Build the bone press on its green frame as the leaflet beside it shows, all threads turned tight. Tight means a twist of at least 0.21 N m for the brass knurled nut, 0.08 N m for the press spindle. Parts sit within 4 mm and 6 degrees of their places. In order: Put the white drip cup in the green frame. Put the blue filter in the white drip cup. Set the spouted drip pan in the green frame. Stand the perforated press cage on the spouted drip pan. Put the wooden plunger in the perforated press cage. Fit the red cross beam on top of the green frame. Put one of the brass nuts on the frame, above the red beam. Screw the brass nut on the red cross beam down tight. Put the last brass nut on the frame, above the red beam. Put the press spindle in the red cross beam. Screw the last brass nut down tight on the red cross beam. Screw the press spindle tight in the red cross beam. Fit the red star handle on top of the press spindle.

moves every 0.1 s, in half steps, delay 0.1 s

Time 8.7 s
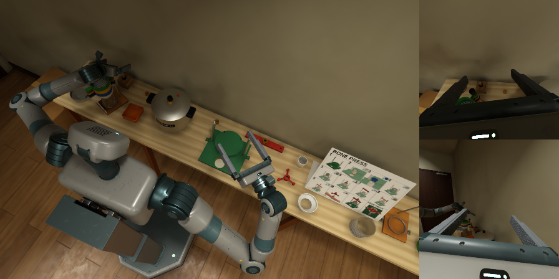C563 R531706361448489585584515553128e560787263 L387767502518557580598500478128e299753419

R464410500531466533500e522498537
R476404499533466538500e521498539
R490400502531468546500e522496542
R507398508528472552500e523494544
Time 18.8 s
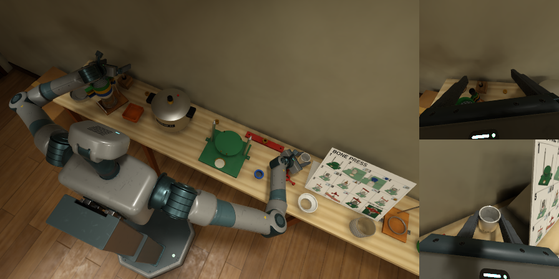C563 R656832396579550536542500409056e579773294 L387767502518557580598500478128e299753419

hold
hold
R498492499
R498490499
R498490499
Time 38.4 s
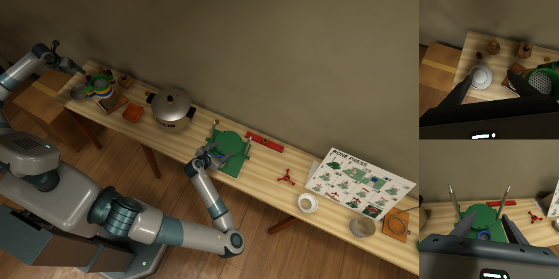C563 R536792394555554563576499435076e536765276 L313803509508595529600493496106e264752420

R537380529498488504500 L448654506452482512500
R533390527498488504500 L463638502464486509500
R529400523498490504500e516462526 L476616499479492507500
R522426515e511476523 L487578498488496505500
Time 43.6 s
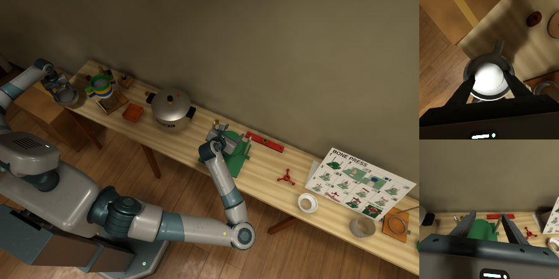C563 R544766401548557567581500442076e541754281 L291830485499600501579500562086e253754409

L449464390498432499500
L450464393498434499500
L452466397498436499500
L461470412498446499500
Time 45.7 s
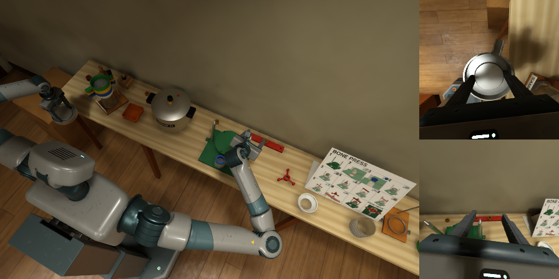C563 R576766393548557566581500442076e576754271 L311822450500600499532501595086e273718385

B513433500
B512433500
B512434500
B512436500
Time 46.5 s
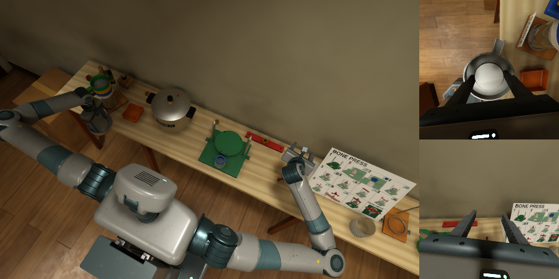C563 R630766378547557567581500442076e629754257 L365822435499600500532501595086e325718370

B506467500
B504476500
B503486500
B501494500
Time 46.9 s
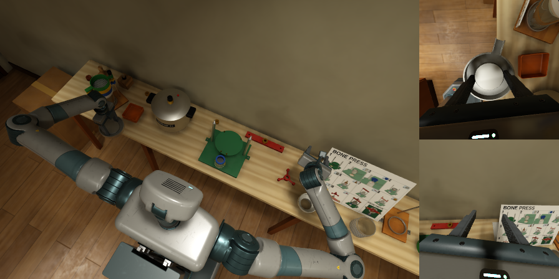C563 R643767374547558567581501442076e640754254 L378822431499600500532501595086e336718367

hold
hold
hold
hold
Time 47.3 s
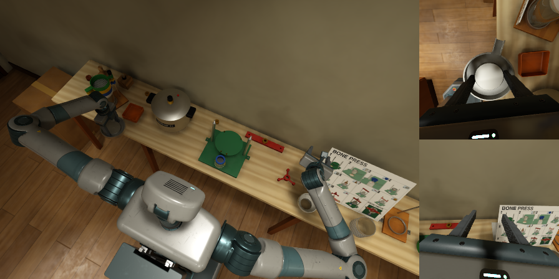C563 R642766374548557567581500442076e640754254 L377822431500600500532501595086e336718367

hold
hold
hold
hold
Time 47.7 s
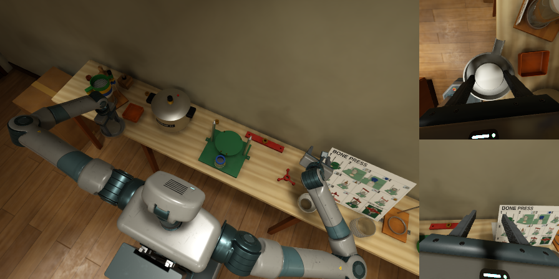C563 R643766374548557567581500442076e640754254 L378822431499600500532501595086e336718367

L531494482500490500500
L568492466500478500500
L609492446500466500500
L632490435500458500500
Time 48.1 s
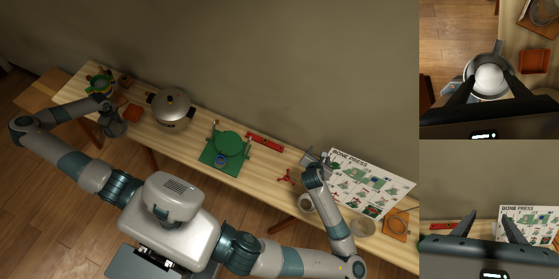C563 R642766374548557567581500442076e640754254 L386822427499600499522501597086e336721368

L645490431500454500500
L651490431500450500500
L656490436501450498500
L659490444501450498500
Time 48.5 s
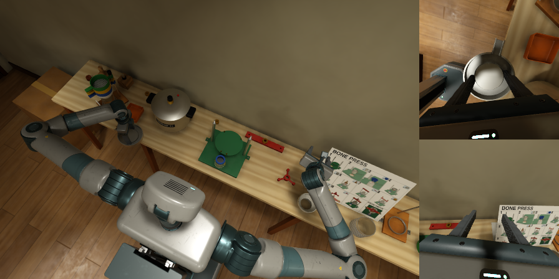C563 R643766374548557567581500442076e640754254 L411821416499600500495500600086e340741371

L662490455501450498500
L666490461500450500500e628648576
L668490471500450500500e638604592
L670490476500450500500e642556605
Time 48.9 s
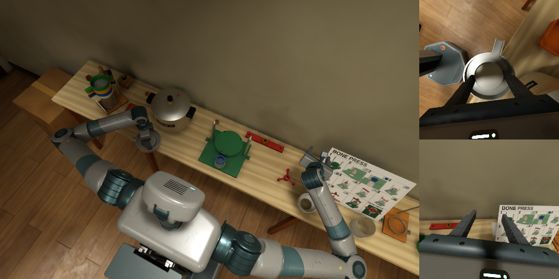C563 R643766374548557567581500442076e640754254 L437820410499600500467500594086e359765382

L670490480500450500500e642518610
L669490482501450498500e646494607
L666488483501450498500e650476602
L666488483501450498500e656474591
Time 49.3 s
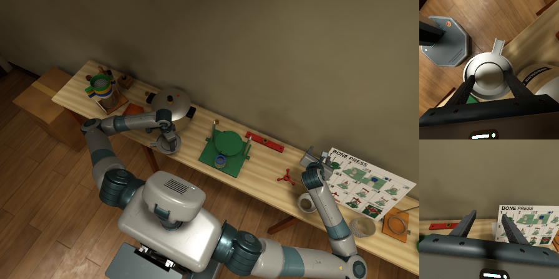C563 R643766374548557567581500442076e640754254 L466819407499600500442500581086e383767400

L666488483499450497500e663478577
L666490483499450497500e667476564
L666490483500450500500e668484548
L666490483500450500500e670474539
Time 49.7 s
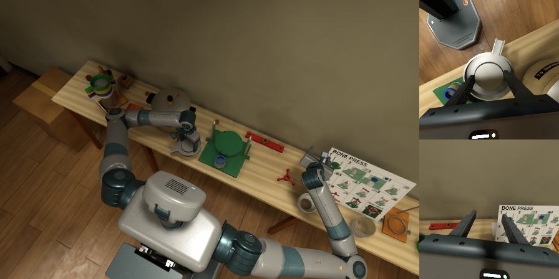C563 R643766374548557567581500442076e640754254 L493818405499600499421500562086e410764412

L667490481501450498500e671482523
L666490483501450498500e667490508
L664490489501450498500e664500493
L660490505501448498500e658500481
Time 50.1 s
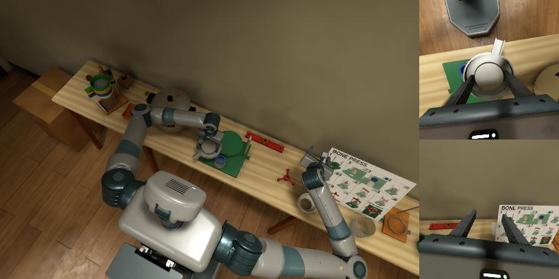C563 R643766374548557567581500442076e640754254 L521818402499600499407499537086e438762414

L640494542501448498500e634492481
L613498578501450498500
L574520585502460496500
L541538567502474496500
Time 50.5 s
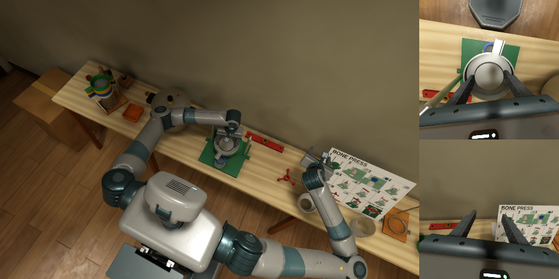C563 R643766374548558567581500442076e640754254 L542818411499600498400499509086e458760411

L515536538
L503522517
hold
hold
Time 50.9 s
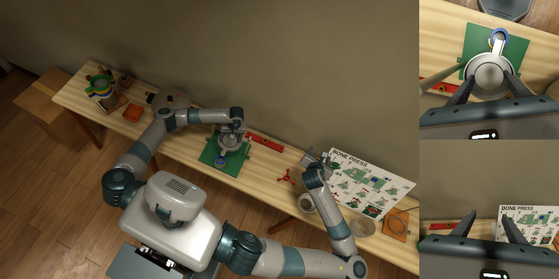C563 R643766374547557567581500442076e640754254 L545823416500600499400500504086e459762410

hold
hold
L496496500
L496496500500498500500
hold
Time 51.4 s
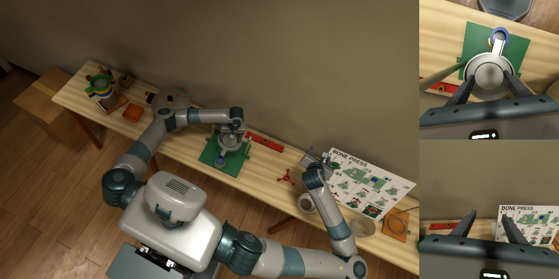C563 R643766374547557567581500442076e640754254 L544823416500600499400500504086e459762410

hold
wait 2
L497504501
L497512501500502500500
L496518500
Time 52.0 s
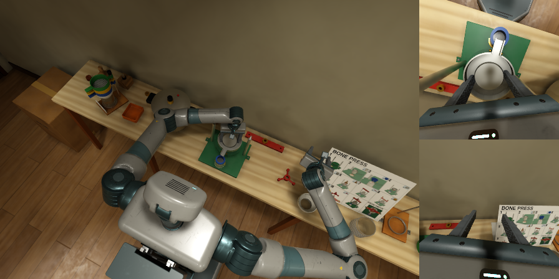C563 R643766374547557567581500442076e640754254 L544824417500600499400500503086e459763410

L496520500
L496520498500500500500
L498518499
L498512499
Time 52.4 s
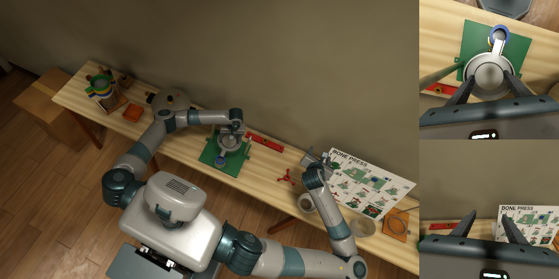C563 R643766374547557567581500442076e640754254 L544828417500600499400500504086e459764409

hold
hold
hold
hold
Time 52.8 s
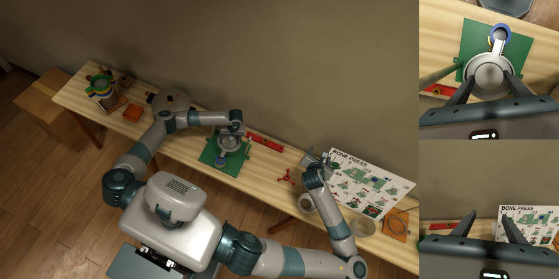C563 R643766374547557567581500442076e640754254 L544829417500600499400500504086e459765409

hold
hold
L494498499
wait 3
L496498498500500500513
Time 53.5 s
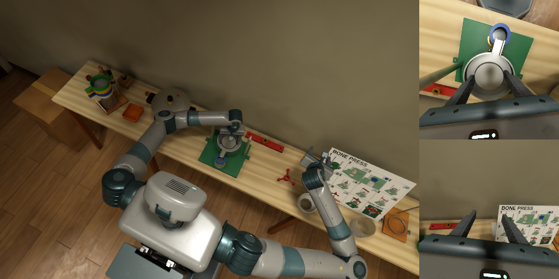C563 R643766374547557567581500442076e640754254 L544829417500600499400500504086e459765409

hold
L498500499
hold
hold
hold
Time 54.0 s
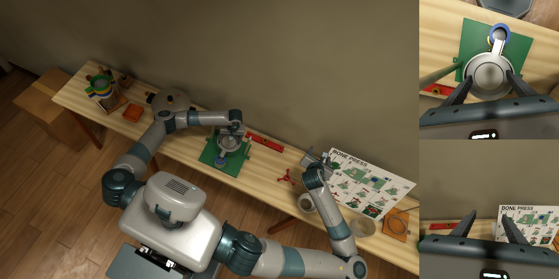C563 R643766374547557567581500442076e640754254 L544829417500600499400500504099e459765409

R521516470501508498505 L496466498
R545534440501516498512 L494434499500504500500
R571554405502524496500 L477412498504518502500e487452522
R586562388502528496507 L455410491510536503500
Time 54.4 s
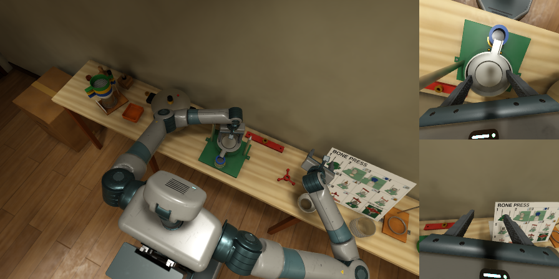C563 R649771367552557563577500436088e640750245 L543822417500600500400500507099e458761411

R593568378502530496500 L428424492516556503500
R594570377502532496507 L409442491521572503500
R594572377502532496500 L397454492524584505500
R592572376502532496507 L394456493526590506500
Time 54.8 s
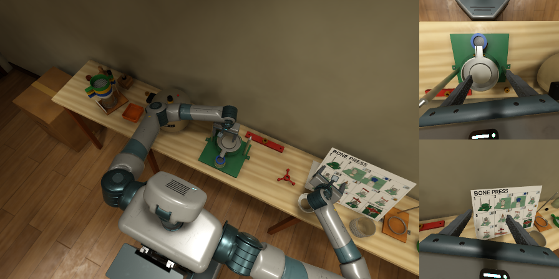C563 R665783347564555554565500424102e638735228 L530811416501599511409496541099e446754416

R593572374502532496500 L392456498527592509500
R595570373502534496507 L394456504527592513500e396444521
R595570373502534496500 L393454514528590516500
R593572374500534496507 L395452524528590520500
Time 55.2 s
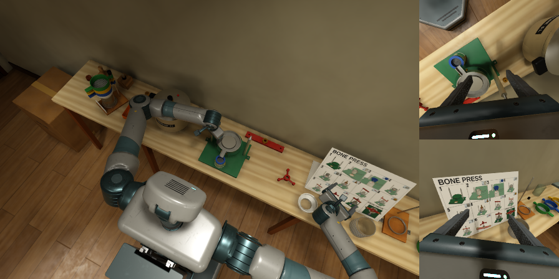C563 R681795327574553542549500413116e637721222 L513804416505596526442481580099e428746419

R593572374500532496500 L397450534529588523500
R592572376502532496504 L399448542530586526500
R594578385502530496500 L402448546531584528500
R592582402502526496500 L401448547533584532500
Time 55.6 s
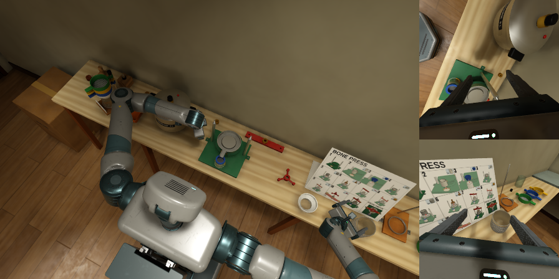C563 R697808307581551529533500406127e637719222 L497796423509592539490462592099e409736419

R580582437499518497500 L402448550534582535500
R565572467 L402448550535582537500
R539548488500506500500 L405448558536578540500e385446462
R517524497 L409448564537578543500e390446455
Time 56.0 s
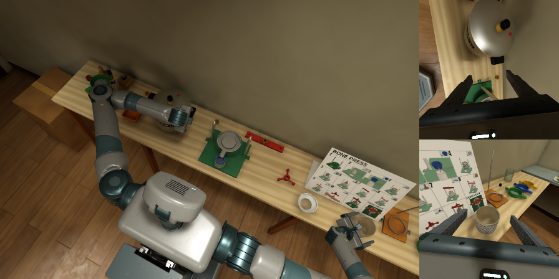C563 R709821299584550522526500403127e637730222 L481787431512585552540448575099e390727414

L413448573538576545500e395456451
L417448575538574550500e403468448
L419448574539570552500e408474446
L423448571540568555500e415478445
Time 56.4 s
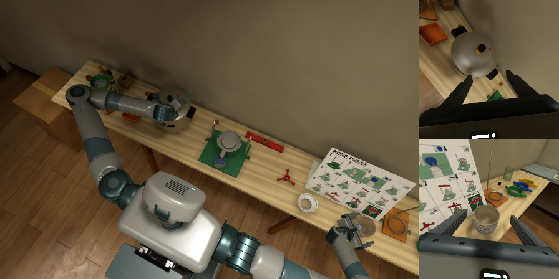C563 R710822299584550522525500403127e637732222 L468779444515576563579452538099e373721406

L428448574542566556500e424482445
L435450579542564556500
L441454580540558555500
L449460577537552552500
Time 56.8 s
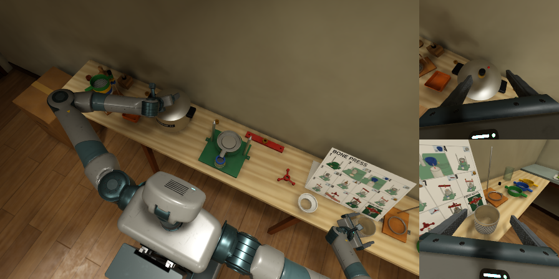C563 R710822299584550522525500403127e637732222 L457771456518565574597476497099e361718397

L459466565531544542500
L469474549523534531500
L481482531515520519500
hold
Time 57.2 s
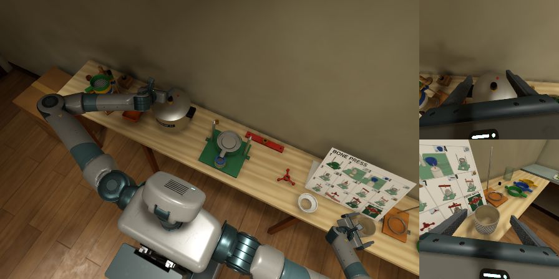C563 R710822299584550522525500403127e637732222 L452766466522558578597498474099e355718392

hold
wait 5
R496496498
hold
hold
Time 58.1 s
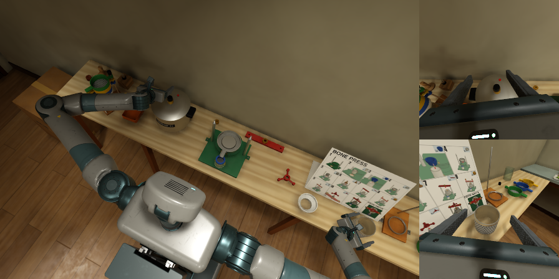C563 R710822299584550522525500403127e637731222 L451766467522557579596500473099e355718391

hold
R513520504
R530540512499500497500
R540556517
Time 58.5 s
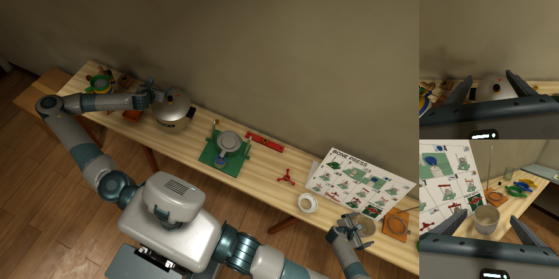C563 R711824300584550522525500403127e636735223 L451766467522557579596500473099e355718391

R542560518499500497497
R539556512
R535550510500498500493
R530540508
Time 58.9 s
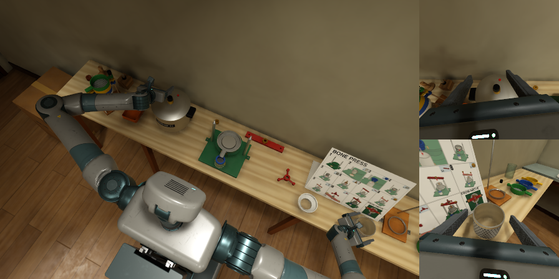C563 R719834302584549521525499403117e635748226 L451766467522557579596500473099e355718391

R524532505500500500496
R514520503
R506510501
hold
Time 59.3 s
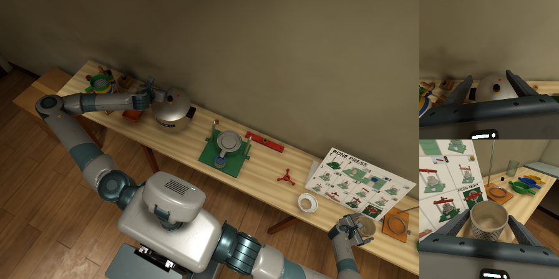C563 R722839303584550522525499403113e634754228 L451766467522557579596500473099e355718391

R499498497500500500493
hold
R499498497500500500493
hold
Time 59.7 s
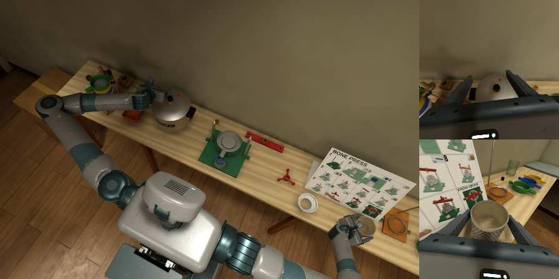C563 R722839303584550522525499403099e634754228 L451766467522557579596500473099e355718391

R498498499500500500493
hold
hold
hold
R498496499500500500493
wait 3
R498470499
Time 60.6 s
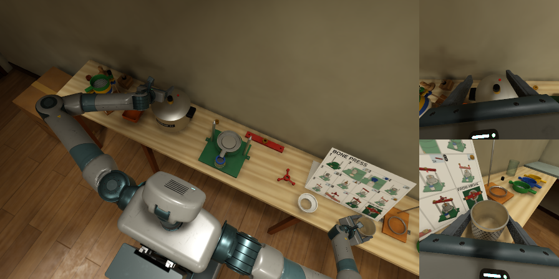C563 R722839303584550521525499403097e634754228 L451766467522557579596500473099e355718391

R498446499
R498426499
R496426498
R498444499
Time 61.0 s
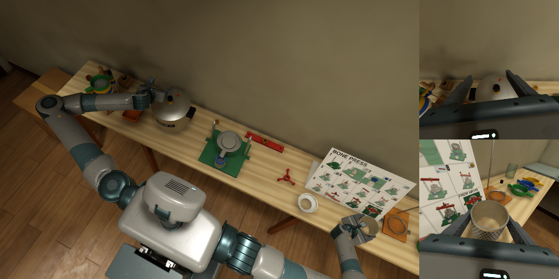C563 R722830303584550521525499403097e636746226 L451766467522557579596500473099e355718391

R498468499
hold
hold
hold
R467476499500496500500
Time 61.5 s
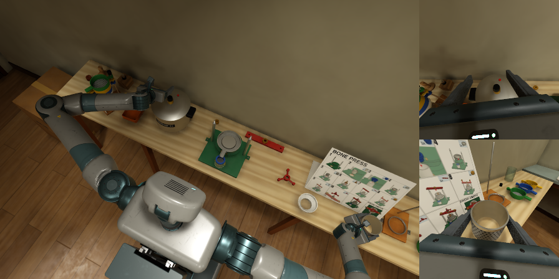C563 R722826303584550521525499403097e636743226 L451766467522557579596500473099e355718391

R435458502499490502500
R394438502497484505500
R368428502496480507500
R350422502494478508500
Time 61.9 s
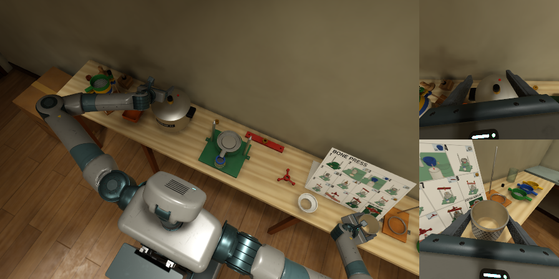C563 R711820304582551526531499405097e637729222 L452766467522557579596500473099e355718391

R343420502494478508500
R342420501494478508500
R343422503496478509500
R350428507496478509500
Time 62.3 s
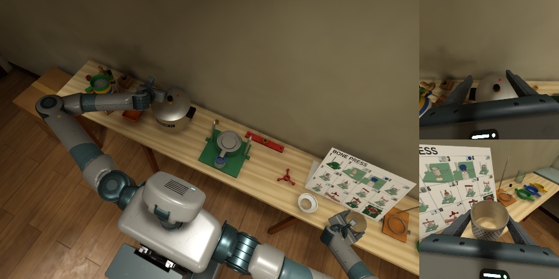C563 R686808304576556534542498409097e636707221 L451766467522557579596500473099e355718391

R364438514494476508500
R395460533495476506500
R422482555497476505500
R437504583500474504500
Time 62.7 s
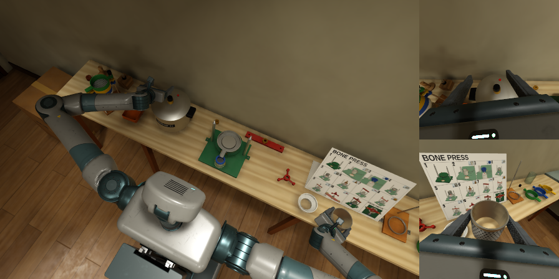C563 R666799308568560541554497416097e634698222 L451766467522557579596500473099e355718392

R436518604500474504500
R426526620501476503500
R415532630502478501500
R405532632504478500500e494748522
